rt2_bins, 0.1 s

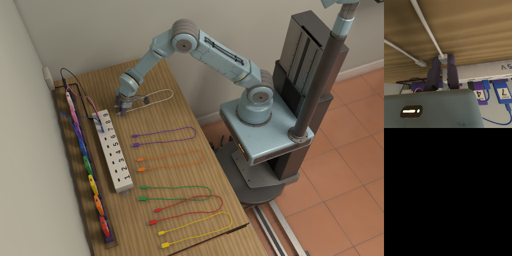R 620 -209 15, 35 2 -94, -4 100 1, 15. Base. Camera 727 872 1303, -23 -55 -80, -93 38 0

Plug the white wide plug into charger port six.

0 128 128 133 128 128 128 255 128 128 128
